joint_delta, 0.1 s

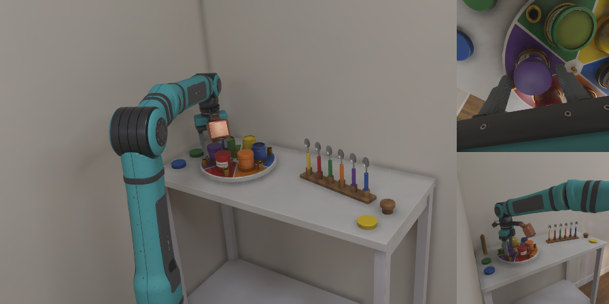R joints 18 2 100 0 78 153, 643 -192 938, 0 0 -100, 15 -99 0, 67. Base. Camera -1040 -204 1690, 91 -2 -42, -7 -99 -11

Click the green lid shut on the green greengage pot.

R500499492500508500500 B500500500
